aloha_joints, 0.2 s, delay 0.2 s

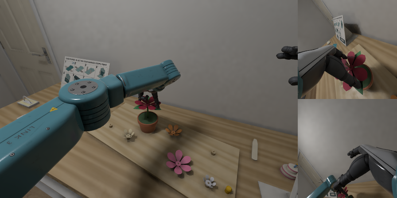R joints 39 43 7 126 75 -50 76, 502 -211 457, 26 97 -3, 94 -24 23, 96, tips 15 -12 123, 21 106 124, 4 106 125. L joints 100 -1 -94 39 55 -95 111, 685 142 185, 14 -2 -99, -34 -94 -3, 62, tips 15 7 125, 15 -96 126, 6 -44 74. Torso joints 274. Base. Camera 168 20 549, 82 19 -54, 22 -97 0
[1.748, -0.016, -1.637, 0.672, 0.960, -1.663, 1.933, 0.65, 0.015, 0.007, 0.125, 0.015, -0.096, 0.126, 0.006, -0.044, 0.074, 0.680, 0.747, 0.118, 2.194, 1.301, -0.864, 1.328, 1.00, 0.015, -0.012, 0.123, 0.021, 0.106, 0.124, 0.004, 0.106, 0.125, 0.274, 0.000, 0.000, 0.000]

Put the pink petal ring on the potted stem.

[1.780, -0.013, -1.620, 0.677, 0.965, -1.692, 1.913, 0.65, 0.015, 0.008, 0.124, 0.015, -0.101, 0.125, 0.006, -0.044, 0.074, 0.680, 0.747, 0.118, 2.194, 1.301, -0.864, 1.328, 1.00, 0.015, -0.012, 0.123, 0.021, 0.106, 0.124, 0.004, 0.106, 0.125, 0.274, 0.000, 0.000, 0.000]
